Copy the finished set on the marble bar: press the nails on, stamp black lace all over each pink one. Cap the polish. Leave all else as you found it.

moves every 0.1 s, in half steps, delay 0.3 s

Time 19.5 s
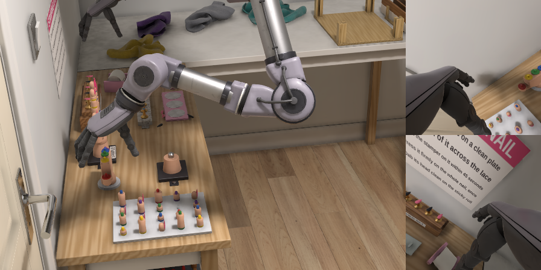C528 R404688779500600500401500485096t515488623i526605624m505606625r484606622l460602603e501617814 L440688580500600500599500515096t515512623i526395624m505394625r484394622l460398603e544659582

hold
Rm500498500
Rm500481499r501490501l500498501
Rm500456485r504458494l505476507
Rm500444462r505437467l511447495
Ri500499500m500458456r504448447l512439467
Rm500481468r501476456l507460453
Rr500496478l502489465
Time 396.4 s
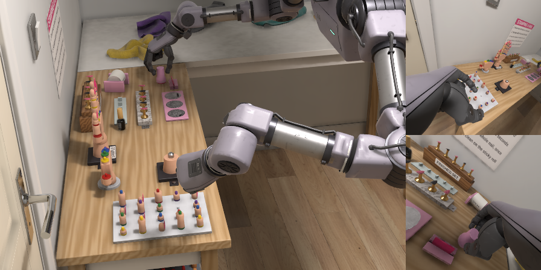C528 R449725791497600499401497486035t514521624i523570626m505570625r488541559l472539553e553668780 L494691564518569570598484490023t515480625i523427625m505457574r489460566l473462559e592665528

Rl500499502
R500496500t500501500
R500482500t500501500
R499468494500498500500t500503500i500497500m500497500
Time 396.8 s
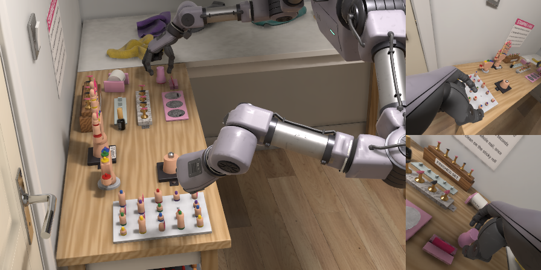C528 R449725791497600499401497486045t515517624i523577626m505577625r489540565l473538558e553668780 L494691564518569570598484490023t515480625i523427625m505457574r489460566l473462559e592665528

R494462473500492500500t500505500i499495500m500495500
R487466445500486500500i499495500m500495500
R478478418500482500500t500504500i499494500m500495500
R475488404500478500500t500504500m500496500
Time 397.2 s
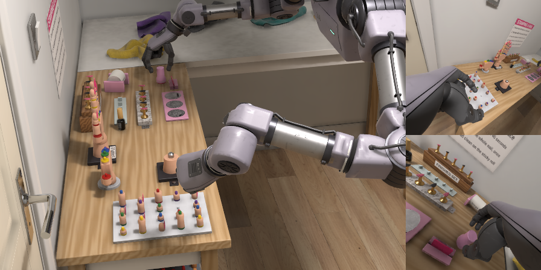C528 R449722790497600500401497485044t515518624i523576626m505576625r489541566l473537559e554665782 L494691564518569570598484490023t515480625i523427625m505457574r489460566l473462559e592665528

R474492398499476498500t500504499i500497499m500498499
R473492396499474498500t500499500i500499500m500499500
R472492399500474500500t500499500
R473490396500474500500t500506499i500497499m500497499r500500499l500500499
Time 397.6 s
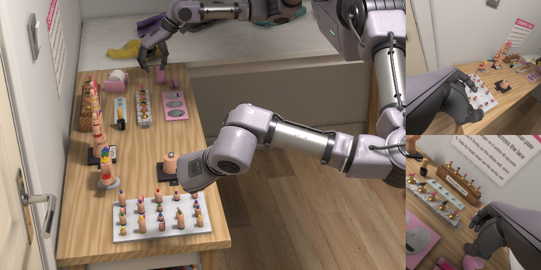C528 R445717775497600499404497473032t515523624i522569626m505570625r489541566l473537559e551670778 L494691564518569570598484490023t515480625i523427625m505457574r489460566l473462559e592665528

R474492398500476500500t500499500i500501500m500499500r500499500
R474492398500476500500t500500501m500501500l500500501
R475492399500476500500t500498501i500502501m500501501l500500501
R474490398500476500500
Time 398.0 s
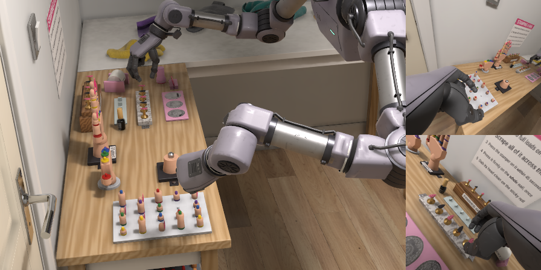C528 R440715753498600499411497455029t515524624i522568625m505568625r489541566l473538559e541681763 L494691564518569570598484490023t515480625i523427625m505457574r489460566l473462559e592665528

R474492398500476500500
R473492396500474500500
R474492398500476500500
R476492406500478500500
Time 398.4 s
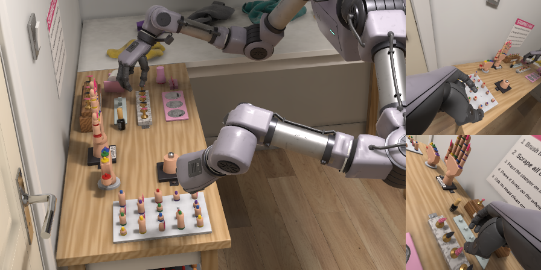C528 R434713731498600499420497440030t515524625i522569626m505569625r489540566l473537560e531687745 L494691564518569570598484490023t515480625i523427625m505457574r489460566l473462559e591665528

R482494428500482500500
R488496454499488498500
R494498481
hold
